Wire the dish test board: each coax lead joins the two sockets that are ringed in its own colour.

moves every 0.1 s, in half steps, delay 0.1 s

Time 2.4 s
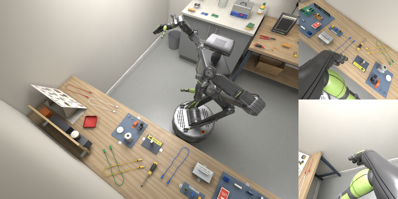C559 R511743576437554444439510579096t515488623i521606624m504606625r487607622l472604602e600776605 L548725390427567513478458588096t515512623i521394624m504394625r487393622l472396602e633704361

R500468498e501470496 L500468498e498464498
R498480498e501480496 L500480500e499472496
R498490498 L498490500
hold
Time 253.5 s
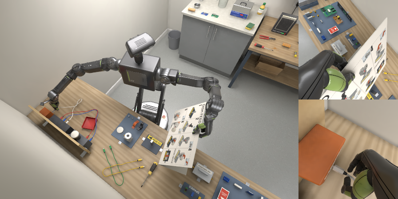C559 R272828432508594466420526553003t517534607i518559608m506544574r490540566l479539560e341757489 L558740339430571500450450571000t522454621i523441624m506448622r490457556l478458551e596733421

Rt500503500i501495500
Rt500503500i501495500
Rt500503499i501495499
Rt500503499i500499499
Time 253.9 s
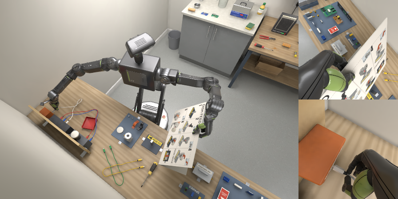C559 R272828432508594466420526553000t517536607i519554609m506544574r490540566l479539560e341757489 L558740339430571500450450571000t522454621i523441624m506448622r490457556l478458551e596733421

Rt500505499
hold
Rt500505500
Rt501505497i501494497r500501499
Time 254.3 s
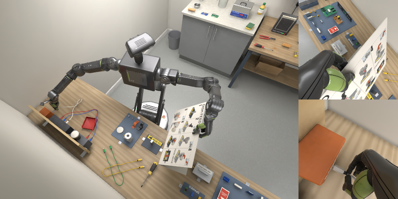C559 R272828432508594466420526553000t517538607i519554609m506544574r490540566l479539560e341757489 L558740339430571500450450571000t522454621i523441624m506448622r490457556l478458551e596733421

Rt503513491i503486491m500500497r500500497l500500498
Rt503517488i504483488l500500497
Rm500500497r500500497
Rt503516490m500500497r500500497l501500497
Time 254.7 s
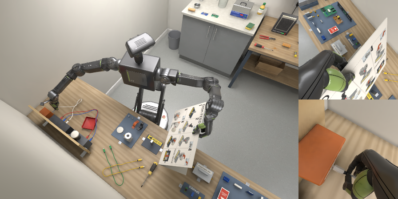C559 R272828432508594466420526553000t517539606i519554608m506544572r490540564l479539558e341757489 L558740339430571500450450571000t522454621i523441624m506448622r490457556l478458551e596733421

Ri503484490m500500497r500500497
Rt503516489i504484489m500500497r500500497l501501498
Rt503517489i504483489m500500497r500500497l500500498
Rt503518488i504483488m500500497l500500498
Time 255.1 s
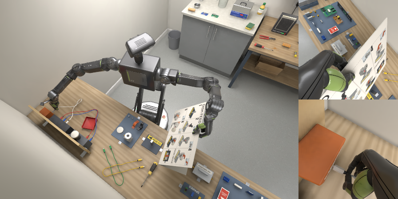C559 R272828432508594466420526553000t517540606i519553608m507544568r491540561l479539555e341757489 L558740339430571500450450571000t522454621i523441624m506448622r490457556l478458551e596733421

Ri504482488m500500497r499501498l500500498
R500496500t503519487i504482487m500500497l500501498
R498496498i504481486m500501498r500501498
R497496494t503520486m500501498r500501499l500501499
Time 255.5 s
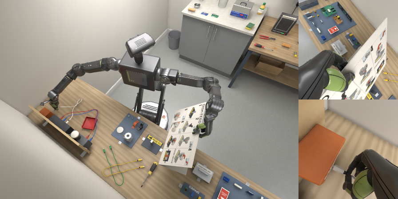C559 R272828432508594466420526553000t518540606i519553608m507544564r490540558l479540552e341757489 L558740339430571500450450571000t522454621i523441624m506448622r490457556l478458551e596733421

R495498491t504523483i505479483r500501499l500501499
R494498487t505524481i505478481r500502499
R492496485t506526479i506477479
R492498481t508528476i507475476
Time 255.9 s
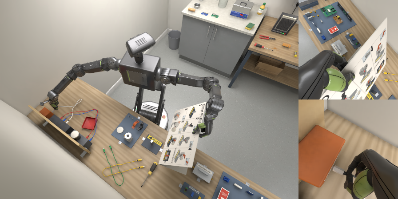C559 R271827433508594466420526554000t516543604i520550606m507545563r490542557l478541551e342758487 L559740340430571500450450571000t522454621i523441624m506448622r490457556l478458551e596733421

R495498479i507474476
hold
R497500479t509526475i507473475
R497500479
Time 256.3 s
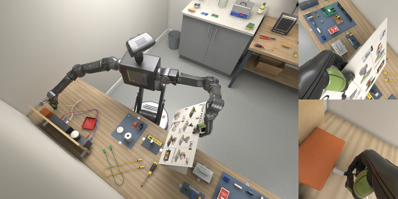C559 R270827433507594467420526554000t515545604i519551606m507545562r490542556l478541551e342758486 L559739340430571500450450571000t522454621i523441624m506448622r490457556l478458551e596733421

hold
Rt511525476
Rt511525477
Rt512525478
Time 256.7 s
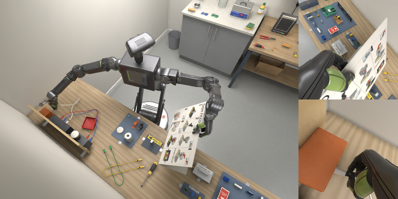C559 R270828432507594467420526554000t512548603i520548604m507545562r490542556l478541551e342759485 L558739340430571500450451571000t522454621i523441624m506448622r490457556l478458551e596733421

Ri506475478
R500496482
R501498480
R501500480
R501502480
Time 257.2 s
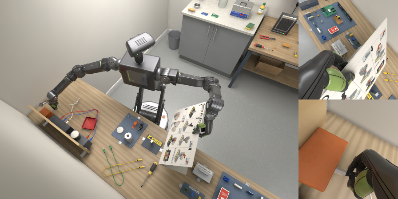C559 R270828432507594466420526554000t511549603i520549604m507545562r490542556l478541551e342759485 L559739340430571500450451571000t522454621i523441624m506448622r490457556l478458551e596733421

R501504480
hold
Rt513523479i506478479
R500492482r499501500l500501500
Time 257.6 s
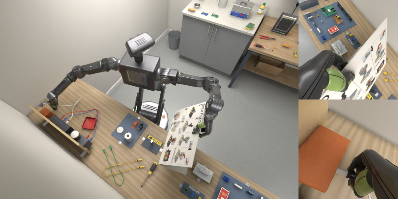C559 R270829431508594467420526554000t511552602i521543603m507545562r490542556l478541551e342759484 L558739340430571500450451571000t522454621i523441624m506448622r490457556l478458551e596733421

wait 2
Ri506480478
Rt513521478
R502494482t512520479i505481480m500500501
R508494487t509509490i502491490m500500503r500499502l500499501
R509492493t505490500i499510501m500499509r500499503l501498505
